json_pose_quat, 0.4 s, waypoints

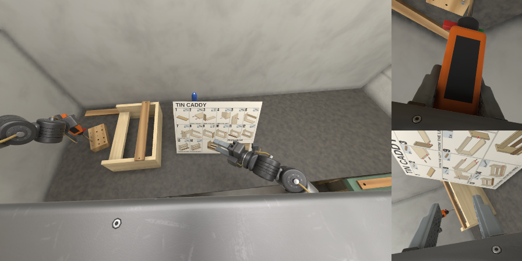R 390 -107 194, 60 72 -34, -22 -26 -94, 44. L 522 580 211, 63 44 -65, -57 82 0, 42. Base. Camera 118 -3 765, 53 -2 -85, -3 -100 0
{"right": {"position": [0.390, -0.107, 0.194], "rotation": [0.541, -0.768, 0.281, -0.195], "gripper": 0.044}, "left": {"position": [0.522, 0.580, 0.211], "rotation": [0.401, -0.273, 0.865, 0.125], "gripper": 0.042}, "base": [0.000, 0.000, 0.000]}

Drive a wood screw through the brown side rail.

{"right": {"position": [0.390, -0.106, 0.194]}, "left": {"position": [0.522, 0.580, 0.209], "rotation": [0.401, -0.272, 0.866, 0.125], "gripper": 0.032}}
